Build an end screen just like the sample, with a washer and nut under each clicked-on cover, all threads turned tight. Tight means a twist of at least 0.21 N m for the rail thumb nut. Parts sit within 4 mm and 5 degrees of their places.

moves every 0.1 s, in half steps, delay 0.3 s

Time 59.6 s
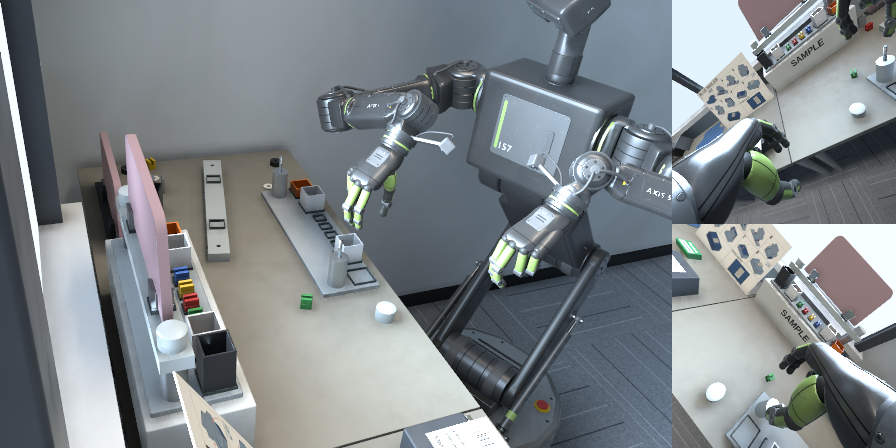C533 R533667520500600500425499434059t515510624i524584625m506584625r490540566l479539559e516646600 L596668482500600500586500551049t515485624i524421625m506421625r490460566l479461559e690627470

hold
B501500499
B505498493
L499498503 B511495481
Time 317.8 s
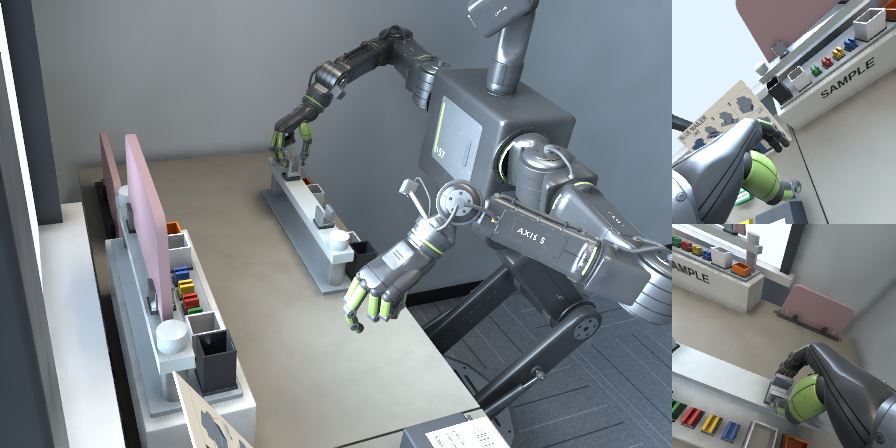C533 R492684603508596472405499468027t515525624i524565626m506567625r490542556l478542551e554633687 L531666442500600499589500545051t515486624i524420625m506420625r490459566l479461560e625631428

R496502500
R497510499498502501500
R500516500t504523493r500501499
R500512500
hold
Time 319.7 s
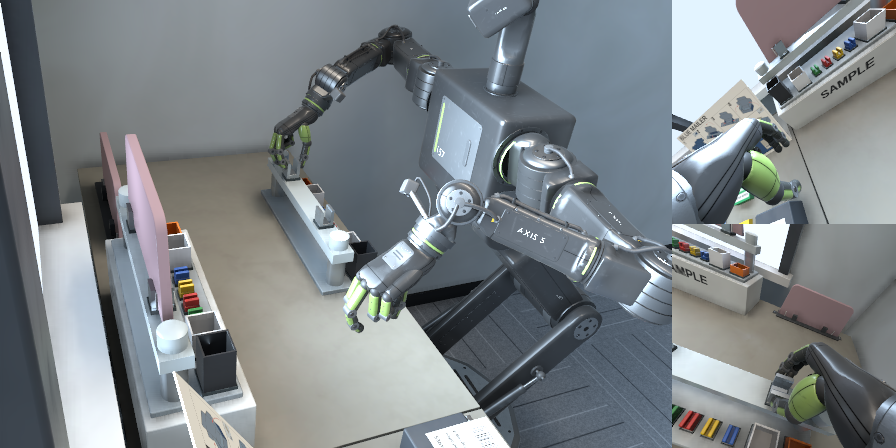C533 R491685602507595471405498469026t515525624i524565626m506567624r490543556l478542551e554633687 L531666442500600499589500545051t515486624i524420625m506420625r490459566l479461560e625631428

hold
hold
Rt502512498i499494499m500496499
Rt500499500i500499500m500499500
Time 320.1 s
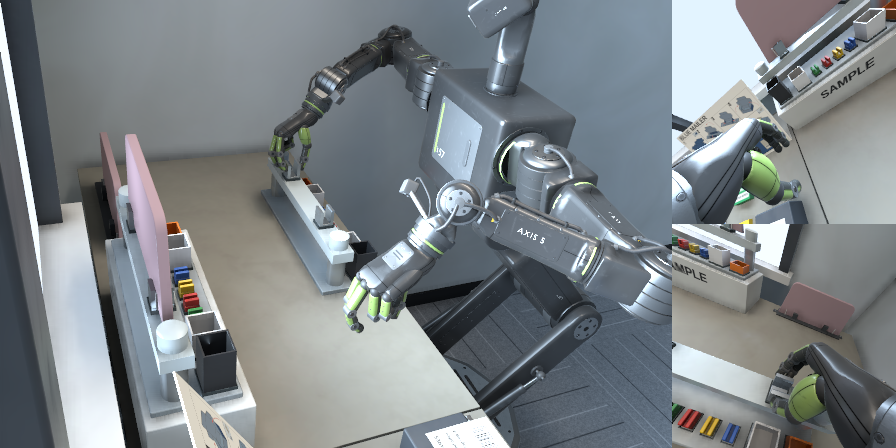C533 R491687602508595471405498469027t515525624i524565626m506567624r490543556l478542551e554633687 L531666442500600499589500545051t515486624i524420625m506420625r490459566l479461560e625631428

Rt500498500i500502500m500502500
Rt500496500i500504500m500504500
Rt500494500i500510499m500508500r500499502l500499501
Rr501497503l501497503
Rt500498500i500505500m500503501r500498506l500499504
Ri500501500r500499504l500499503
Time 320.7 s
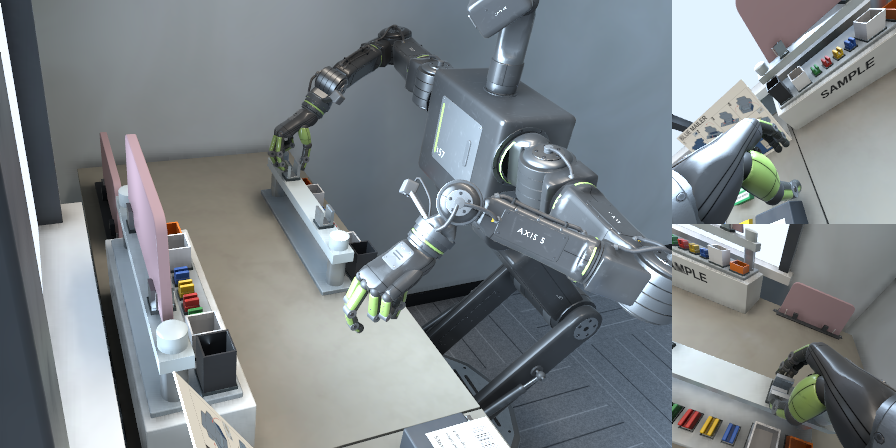C533 R491687602508595471405498469033t515521624i524569626m506570625r490543556l478542551e554633687 L531666442500600499589500545051t515486624i524420625m506420625r490459566l479461560e625631428

R500486500t500501500l500499506 L490496511t500495500i500505500m500505500
R500462500r500500502 L474494527
R491436496502500499500r500500502 L451490547500502500500t500495500i500505500m500505500
R473416490504498500500r500500502 L432488566t500499500i500501500m500501500
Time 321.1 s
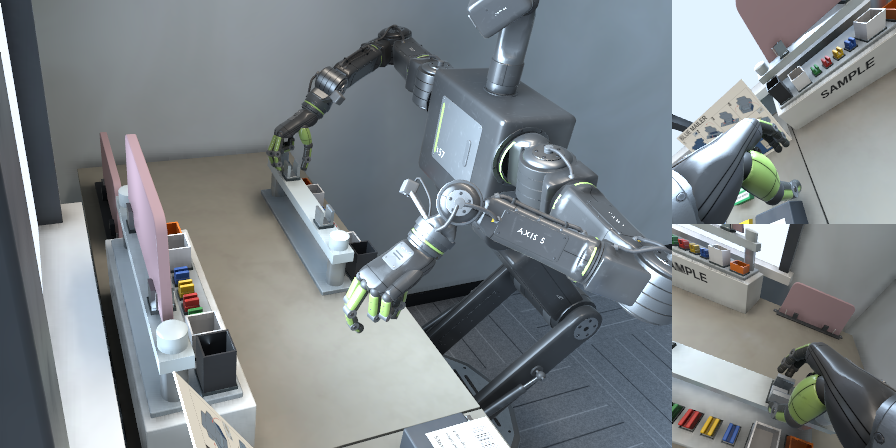C533 R491687602508595471405498469042t515518624i524576626m506575626r490541561l478540555e554633687 L531666442500600499589500545051t515486624i524420625m506421625r490459566l479461560e624632428

R463420485507496500500t500503500i500499500m500498500r500500503 L419488579500502500500t501488498i499505499m500506498r500500499l500500499e372508499
R459440482508498502500t501510498i499495499m500495498r500500501l501501499 L414488586500504500500t500497500i500502500m500502500r500500501l501500500
R469464486505498501500t500504499i500498499m500497499r500500502l501500500 L415484588t501485497i499507499m500508498r500500499l500500499
Rt501511498i499494499m500494498r500500499l501501499 L417484587500502500500t499504501i500500501m500499501r500500501l500500501
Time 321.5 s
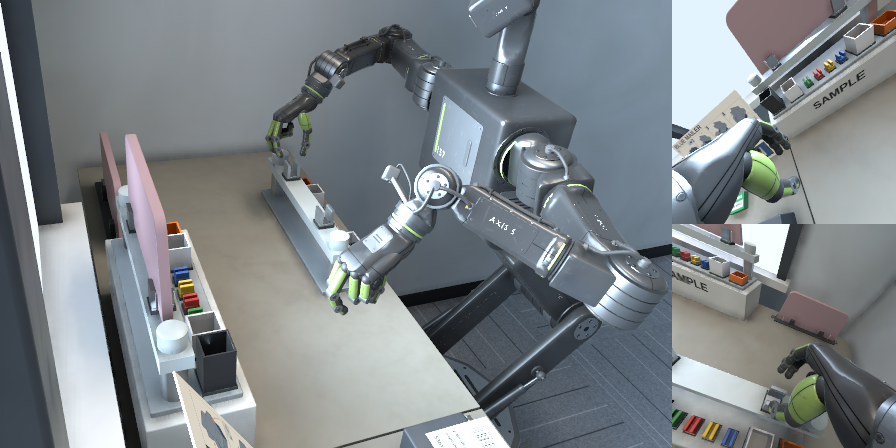C533 R488672601508596473405499469042t515518624i524575625m506575626r490540563l478539559e548632685 L520664454500600500590500544041t515481624i524425625m506426625r490459566l479461560e603634427

Rt499497501i500500501m500501501r500500501l500500501 L418484586500504500500
R503498501m500502501r500500501 L419484587m500496501e386490554
L419484587e394482561
L417484587499502503500
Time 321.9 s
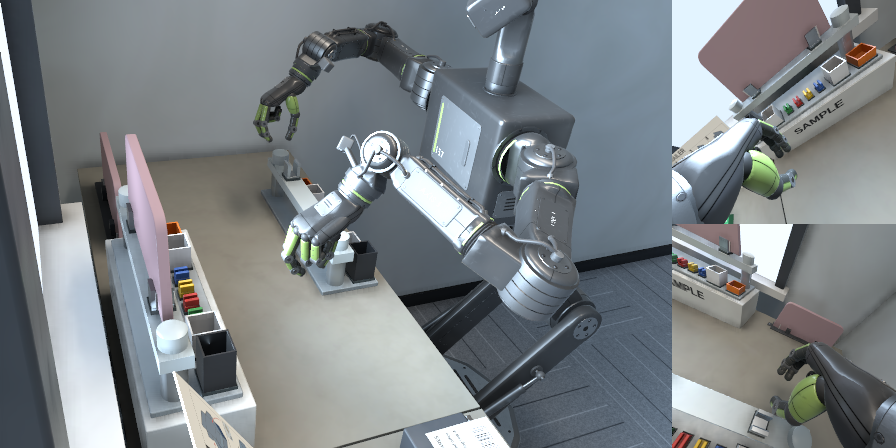C533 R483666599508597476406500467031t516525623i523572624m506570624r490540565l479539559e542631683 L503661470501600499591500542025t516471623i523430625m506432624r490460565l479461559e581634431

L417486587499504503500
Rt500499500 L418484586501504502500
L421488582501504502500
L422496581501504502500
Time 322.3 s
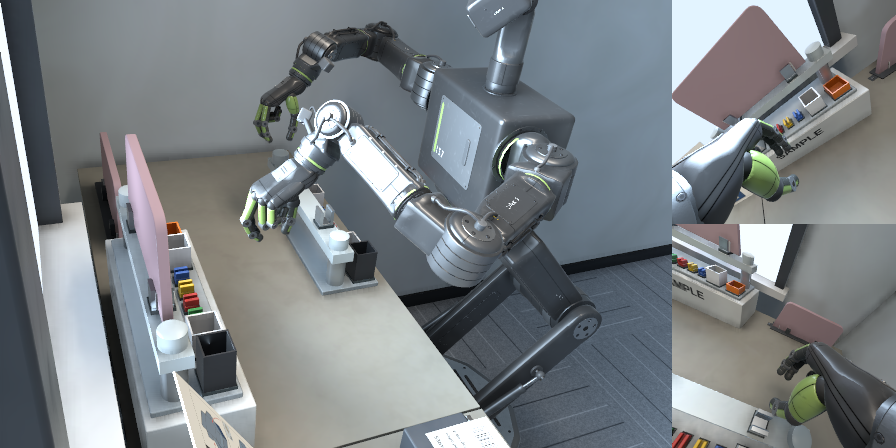C533 R483666599508597476405499467035t515522624i523572626m506572625r490540566l478539560e542631683 L485658489501600499591499540036t515479625i523428626m506428625r490459566l478461560e557631444

L435510567e450490576
L455526545499502503500
L477528523
hold
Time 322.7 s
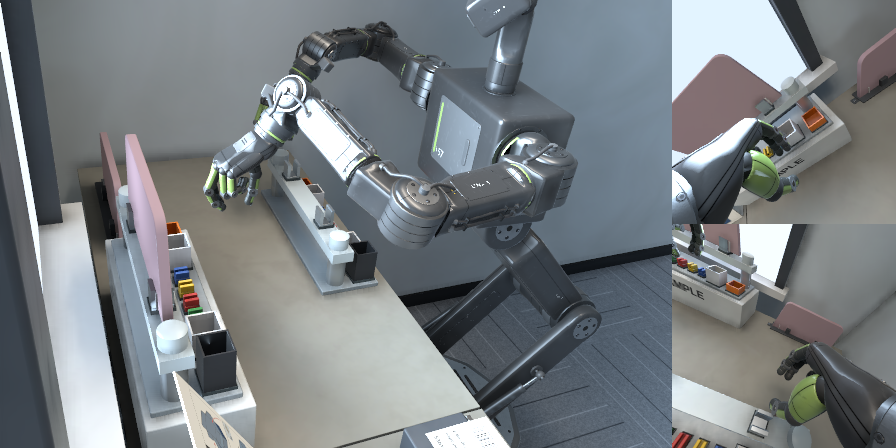C533 R483666599508597476405499467035t515521624i523572626m506572625r490540566l478539560e542631683 L465657510501600500593499538036t515479625i523428626m506428625r490459566l478461560e538628467

L502502499
R503496498
hold
hold
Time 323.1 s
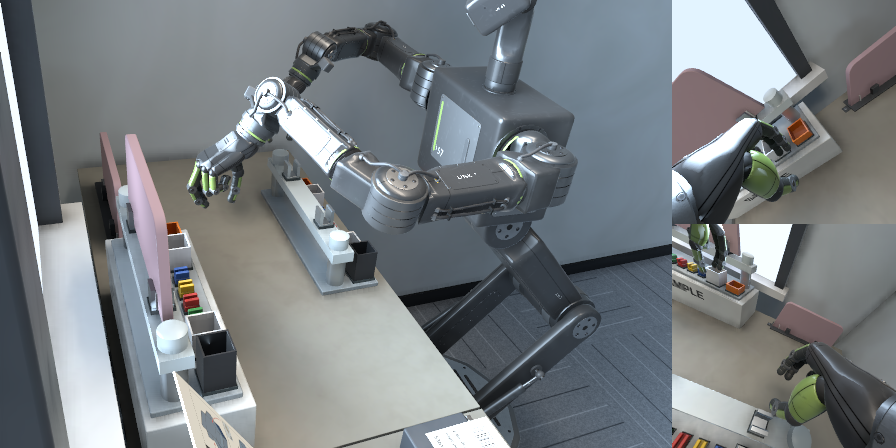C533 R483666599508597476405499467036t515521624i523572626m506572625r490540566l478539560e542630683 L460661514500600499593500537036t515479625i523428626m506428625r490459566l478461560e537630470

hold
R504498500 L502496496
hold
hold
hold
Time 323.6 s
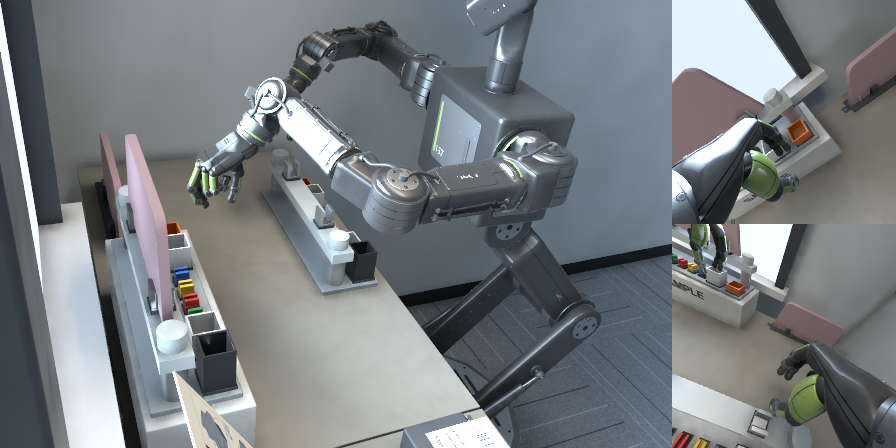C533 R483666599508597476405499467036t515521624i523572626m506572625r490540566l478539560e543630683 L460661515500600499593500537036t515479625i523428626m506428625r490459566l478461560e537630470

hold
R497496499501500502500
R487488498506498506500
R473478497509498511500
R457468495511496514500
R444458492512494521500
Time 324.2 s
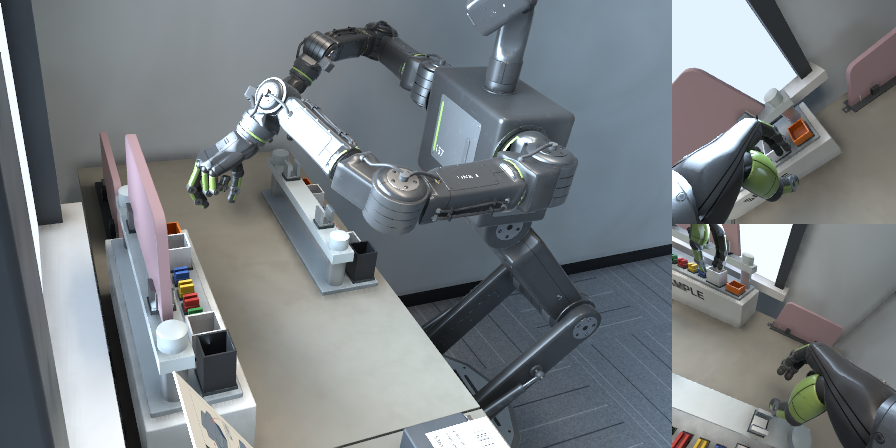C533 R482666599507597477406499467036t515521624i523572626m506572625r490540566l478539560e541630683 L460661514500600499593500537036t515479625i523428626m506428625r490459566l478461560e537630470

R432448487514494524500
R425438479515494526500
R419428469515494529500e431498457
R418420463513494530500e427504448
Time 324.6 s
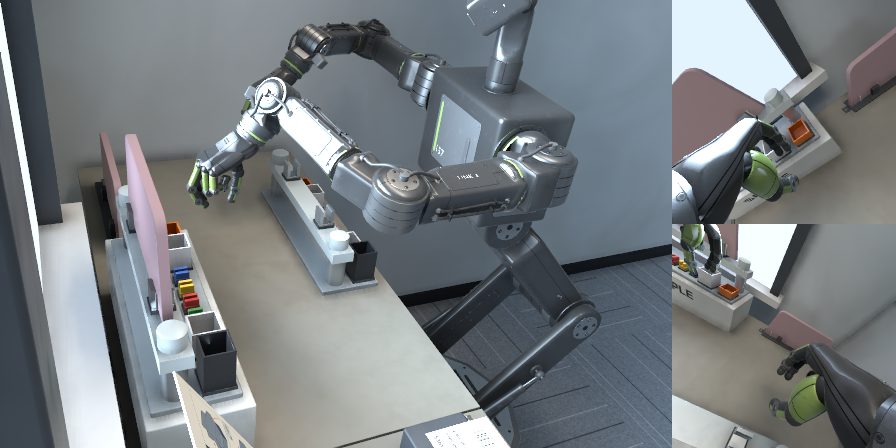C533 R473660598497599484407492464036t515521624i523572626m506572625r490540566l478539560e536629680 L460661514500600499593500537036t515479625i523428626m506428625r490459566l478461560e537630470

R419420457509494527500e429510442
R421418454505496525500e428516433
R429428454501498521500e430528425 Le498502501
R432442456497500514500e436536419 Le498500501
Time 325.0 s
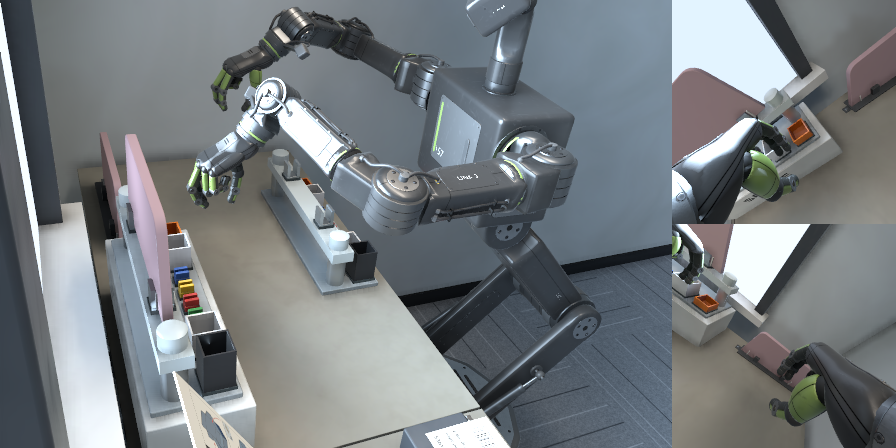C533 R452643592476597494413476457036t515521624i523572626m506572625r490540566l478539560e517628667 L460661514500600499593500537036t515479625i523428626m506428625r490459566l478461560e537630470

R435462462494504506500e444542417
R441484467492504498500e450552409 Le501498502
R447506473489504490500e460556410
R453530479488504484500e472556414
